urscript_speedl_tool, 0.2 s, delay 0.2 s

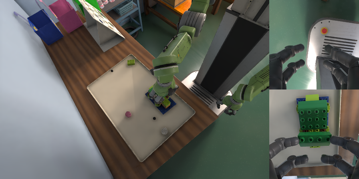R 36 646 271, 0 100 0, 82 0 57, 54, tips 19 -34 132, 18 36 133, -18 20 127, -18 -19 127. L 436 957 282, 0 100 0, -72 0 70, 40, tips 18 28 146, 18 -28 146, -18 -28 146, -18 28 146. Base. Camera 1516, -15 89 43, 99 17 0

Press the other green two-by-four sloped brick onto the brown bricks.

speedl(in_tool([0.002, -0.004, 0.054, 0.00, 0.00, 0.00]), a=5) # right
rq_move(176) # right
set_thumb([0.000, 0.000, 0.000]) # right
set_index([0.000, 0.000, 0.000]) # right
set_middle([0.000, 0.000, 0.000]) # right
set_ring([0.000, 0.000, 0.000]) # right
speedl(in_tool([0.000, 0.000, 0.000, 0.00, 0.00, 0.00]), a=5) # left
rq_move(174) # left
set_thumb([0.000, 0.000, 0.000]) # left
set_index([0.000, 0.000, 0.000]) # left
set_middle([0.000, 0.000, 0.000]) # left
set_ring([0.000, 0.000, 0.000]) # left
set_base([0.000, 0.000, 0.00])
